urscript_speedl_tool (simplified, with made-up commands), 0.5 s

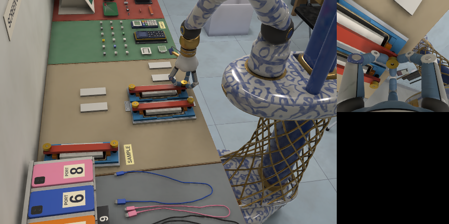R 121 846 1133, 0 100 0, 98 0 22, 21, tips 0 -19 132, 15 10 133, -15 9 132. Base. Camera 892, 4 66 75, 100 -7 0

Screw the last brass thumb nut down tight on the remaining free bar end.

speedl(in_tool([0.000, -0.001, -0.001, 0.01, -0.01, -0.39]), a=5)
rq_move(199)
set_thumb([0.000, -0.017, 0.003])
set_index([0.019, 0.012, 0.002])
set_middle([-0.017, 0.012, 0.003])
set_base([0.000, 0.000, 0.000])
